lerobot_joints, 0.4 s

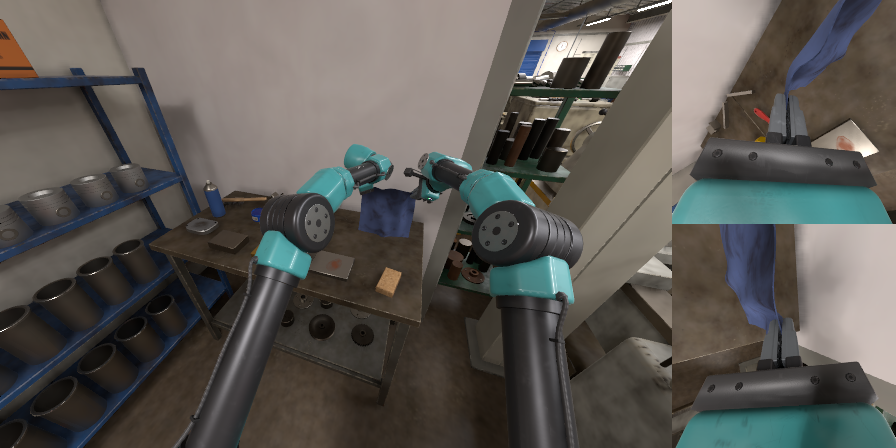R joints -10 49 52 1 44 -91, 880 -169 258, 57 38 -73, 80 -7 59, 2. L joints -22 56 50 -29 49 -42, 876 28 269, 56 -13 -82, -80 -34 -49, 2. Camera 57 14 659, 81 13 -57, 16 -99 0
{"right_j1.pos": -9.6, "right_j2.pos": 49.2, "right_j3.pos": 51.9, "right_j4.pos": 0.7, "right_j5.pos": 43.5, "right_j6.pos": -90.7, "right_grip.pos": 2, "left_j1.pos": -22.4, "left_j2.pos": 55.6, "left_j3.pos": 49.8, "left_j4.pos": -28.5, "left_j5.pos": 49.0, "left_j6.pos": -41.9, "left_grip.pos": 2}

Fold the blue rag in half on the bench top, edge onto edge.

{"right_j1.pos": -10.0, "right_j2.pos": 53.8, "right_j3.pos": 45.0, "right_j4.pos": -8.4, "right_j5.pos": 43.2, "right_j6.pos": -88.0, "right_grip.pos": 0, "left_j1.pos": -20.9, "left_j2.pos": 60.6, "left_j3.pos": 42.9, "left_j4.pos": -27.3, "left_j5.pos": 43.8, "left_j6.pos": -58.2, "left_grip.pos": 0}
